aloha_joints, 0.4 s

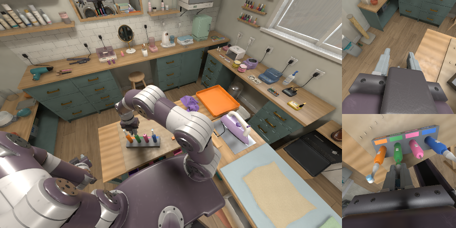R joints -30 25 44 67 9 49 -132, 412 47 197, -13 5 -99, -40 -92 0, 13. L joints 30 13 52 128 1 -68 -15, 365 366 216, 71 42 -57, 36 -91 -22, 44. Torso joints 861. Base. Camera 8 -29 867, 53 -25 -81, -42 -91 0
[0.515, 0.223, 0.903, 2.236, 0.016, -1.185, -0.264, 0.47, -0.530, 0.439, 0.774, 1.168, 0.149, 0.852, -2.302, 0.14, 0.861, 0.000, 0.000, 0.000]

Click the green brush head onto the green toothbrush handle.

[0.515, 0.223, 0.903, 2.235, 0.016, -1.184, -0.264, 0.47, -0.530, 0.487, 0.787, 1.148, 0.152, 0.811, -2.307, 0.00, 0.861, 0.000, 0.000, 0.000]
